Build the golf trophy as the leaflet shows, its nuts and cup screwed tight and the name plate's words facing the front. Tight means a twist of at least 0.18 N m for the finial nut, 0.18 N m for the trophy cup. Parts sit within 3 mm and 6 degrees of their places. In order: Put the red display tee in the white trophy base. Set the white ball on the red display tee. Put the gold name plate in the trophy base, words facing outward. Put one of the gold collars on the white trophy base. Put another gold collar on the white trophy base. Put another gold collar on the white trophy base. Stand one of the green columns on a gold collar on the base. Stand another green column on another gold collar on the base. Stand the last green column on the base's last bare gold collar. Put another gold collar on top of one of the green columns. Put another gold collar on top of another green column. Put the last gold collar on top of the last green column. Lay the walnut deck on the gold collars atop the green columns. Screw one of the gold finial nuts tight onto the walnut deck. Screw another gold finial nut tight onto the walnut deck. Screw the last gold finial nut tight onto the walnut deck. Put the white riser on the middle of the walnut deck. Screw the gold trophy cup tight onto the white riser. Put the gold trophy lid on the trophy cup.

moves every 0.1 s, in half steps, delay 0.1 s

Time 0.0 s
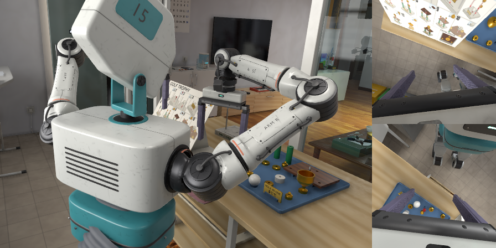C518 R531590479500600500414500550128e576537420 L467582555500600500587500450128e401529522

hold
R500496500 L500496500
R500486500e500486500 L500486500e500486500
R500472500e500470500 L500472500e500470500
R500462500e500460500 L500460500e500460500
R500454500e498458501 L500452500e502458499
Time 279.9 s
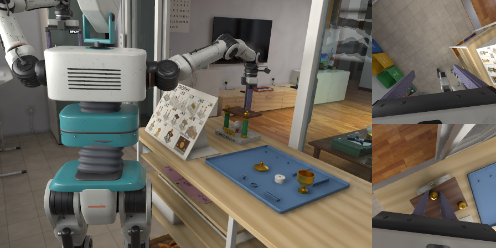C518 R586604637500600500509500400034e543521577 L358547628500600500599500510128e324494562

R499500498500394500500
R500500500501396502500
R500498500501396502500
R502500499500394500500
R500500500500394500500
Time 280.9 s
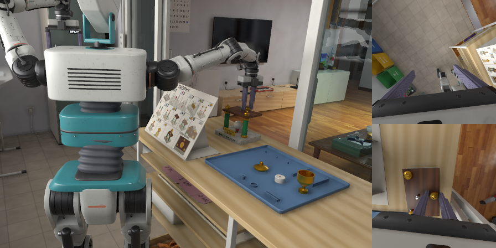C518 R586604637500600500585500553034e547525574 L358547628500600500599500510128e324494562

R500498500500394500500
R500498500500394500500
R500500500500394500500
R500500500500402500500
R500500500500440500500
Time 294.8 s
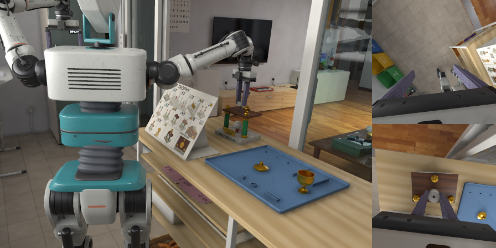C518 R575596630500600500550500413037e551516559 L358547628500600500599500510128e324494563

R500510500
R500512500
R500520500
R500526500
R500522500
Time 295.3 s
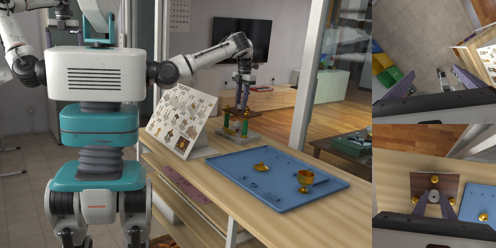C518 R575599630500600500550500413037e552518560 L358547628500600500599500510128e324494562

R500516500
R500510500
R500508500
hold
hold
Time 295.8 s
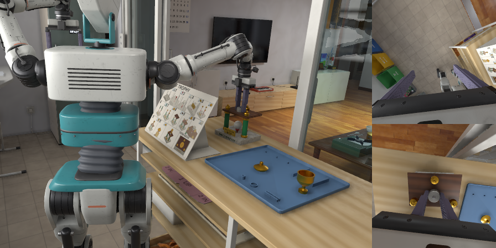C518 R575604630500600500550500413037e552519560 L358547628500600500599500510128e324494562

hold
R500502500498500501512
hold
hold
hold
R500492500
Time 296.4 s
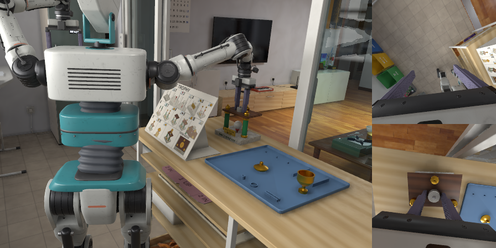C518 R575604630500600500550500413049e552519561 L358547628500600500599500510128e324494562

R500480500
R503466485
R509458458
R515462434500494500500e517486428
R517478419500486500500e507472425
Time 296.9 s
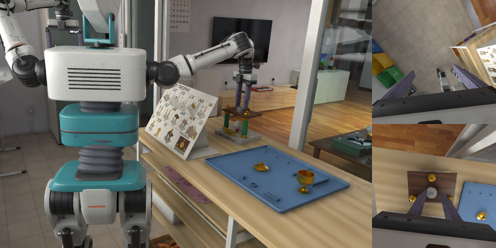C518 R576597625500600500550500413049e553517555 L358547628500600500599500510128e324494563

R519490412500480500500e499466425
R524496405499478498500e496472422
R526502398497474500500e493476421
R529506396498472501500
R532510399498472501504
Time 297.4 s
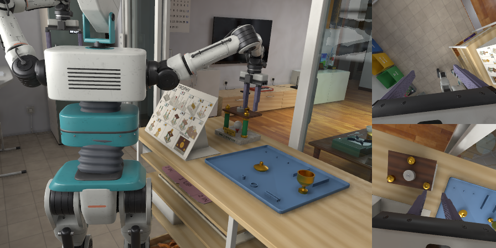C518 R582595600500600501566500425049e553510533 L358547628500600500599500510128e324494563

R532514399497470500500
R533516400499468498512
R533516400499468498500
R532516402497468500509
R532518402497466500500
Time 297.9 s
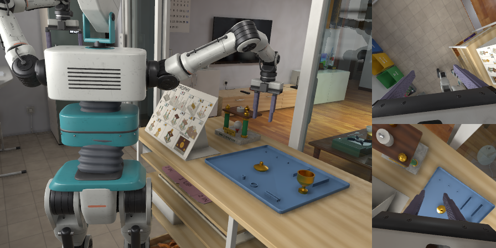C518 R591598572500600501585500447061e549507514 L358547628500600500599500510128e323494563

R532518402499466498506
R532518402500466500500
R530518400498466501500
R529518401497468500500
R529518401499468498500e485526452
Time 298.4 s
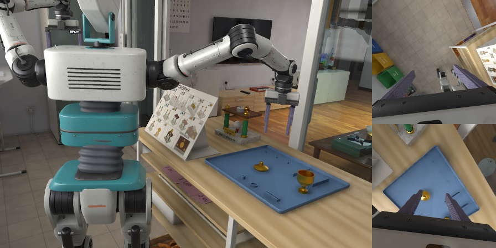C518 R599604544499600501597501477076e544511499 L358547628500600500599500510128e323494563

R527518400499468498500
R527518400500470500500
R526518401500472500500
R524518403499472498500
R523518404497474500500
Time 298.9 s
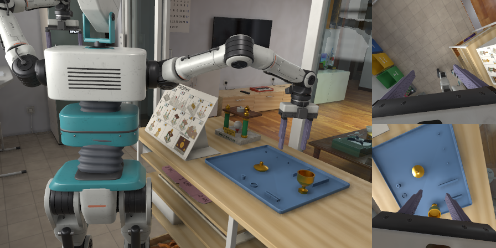C518 R605608519500600501600500504076e541519487 L358547628500600500599500510128e323494563

R522518410497478500500
R517516425499482498500
R513514441499488498500
R508510464
R506510482
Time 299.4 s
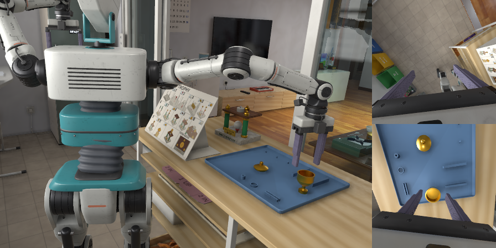C518 R611614494500600500597500525076e539526482 L358547628500600500599500510128e323494563

hold
R502502499500500500500
hold
hold
R497512503
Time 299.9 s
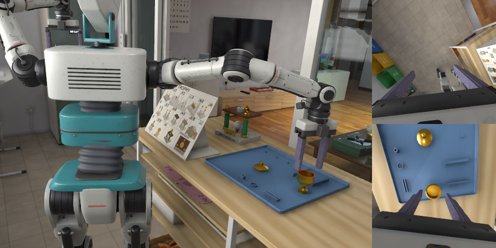C518 R612615491500600500597500526076e540528482 L358547628500600500599500510128e323494562

R494524502
R497538500
R500544500
R501536502e503526497
R500520500500500500479
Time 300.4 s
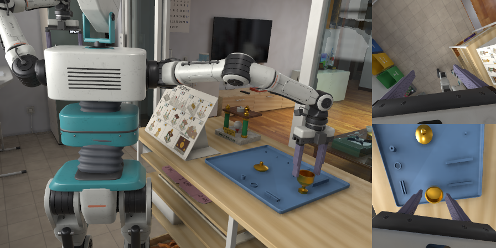C518 R611623491500600500597500525076e541531482 L358547628500600500599500510128e323494563

R499508498
hold
hold
hold
hold
R500498500
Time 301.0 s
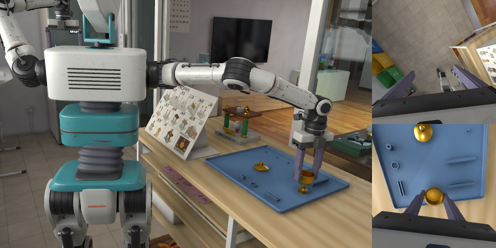C518 R611625491500600500597500525059e541534482 L358547628500600500599500510128e324494562

R500488500
R500474503
R496464514
R490458532
R484460556
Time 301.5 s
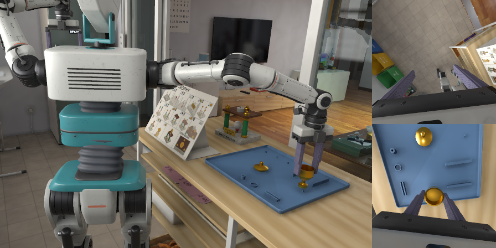C518 R610619494500600500597500525059e540531482 L358547628500600500599500510128e324494562

R478462579
R476466592
R474468596
R474468596
R475470593
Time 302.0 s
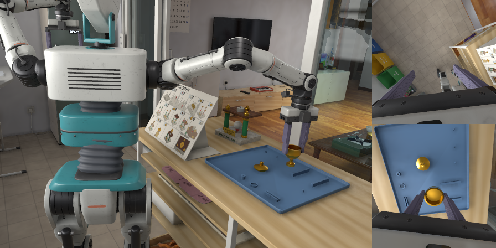C518 R604609517500600500597500525059e540520486 L358547628500600500599500510128e324494562

R475470593e512482526
R473470594e513486528
R475468593
R473468594
R476468595
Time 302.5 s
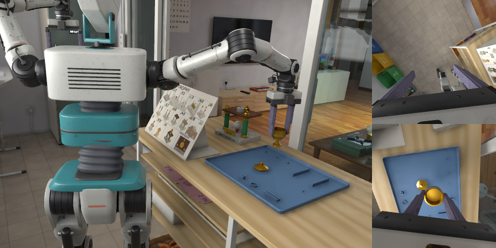C518 R598601543500600500597500525059e543514494 L358547628500600500599500510128e324494562

R476468595
R475466593
R476464592500498500500
R475462590500488500500
R475462590501476502500
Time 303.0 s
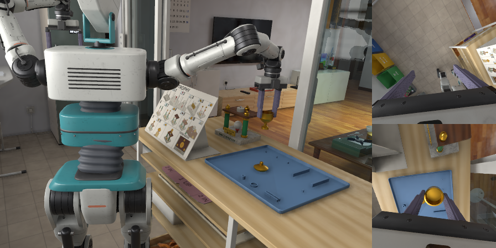C518 R591591570500600499596500527059e548510508 L358547628500600500599500510128e324494562

R476462592503466500500
R476464592503460500500e524524556
R476470595500456500500
R476476597500454500500
R476486592502454499500
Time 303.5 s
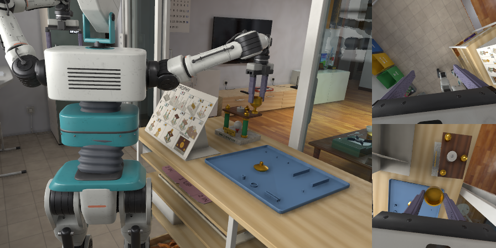C518 R584582596500600499580501560059e555515525 L358547628500600500599500510128e324494562

R478490585503456500500
R480492578503460500500
R480496572503462500500
R481496569503460500500e480472562
R482498565502458499500e471460562
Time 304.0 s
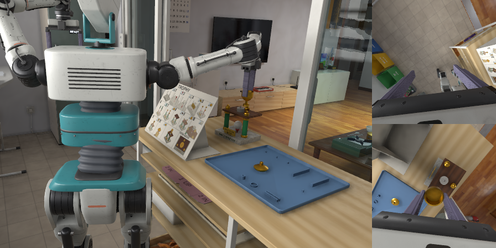C518 R579580618499600499550501587059e557521545 L358547628500600500599500510128e324494562

R484500561502454499500e472474556
R488504544503454500500e481490540
R494504526503458500500
R495502512503466500500
R498502504500472500500
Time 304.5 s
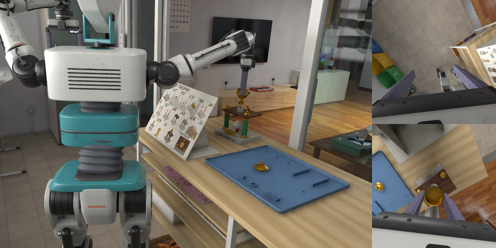C518 R576581630500600500511500599059e551516558 L358547628500600500599500510128e324494563

R500502500500482500500
R500502500
hold
hold
hold
R502504499
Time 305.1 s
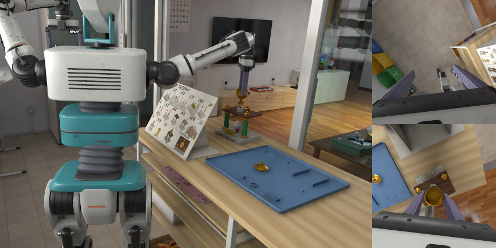C518 R575582630500600500500500600059e551516559 L358547628500600500599500510128e324494562

R503508497
R502508499
R499508498
R499508498
R500508500
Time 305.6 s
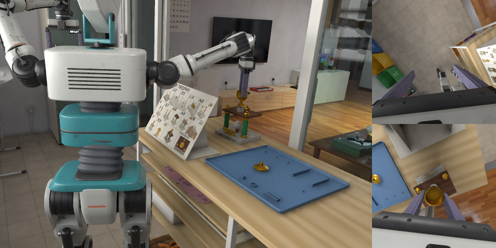C518 R576584629500600500500500600059e552517558 L358547628500600500599500510128e324494562

R500508500
R500510500
hold
hold
hold
R502506499500546500500
